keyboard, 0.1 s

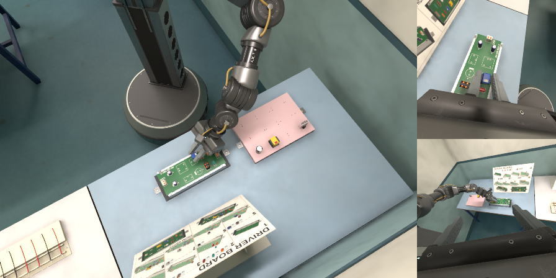R -443 425 586, 68 56 -47, -61 9 -79, 110. L -116 945 303, -55 74 -38, -57 0 82, 23. Camera 1037, -7 93 36, 100 7 0

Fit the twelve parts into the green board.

L> a2 f5 s2 e2 x23
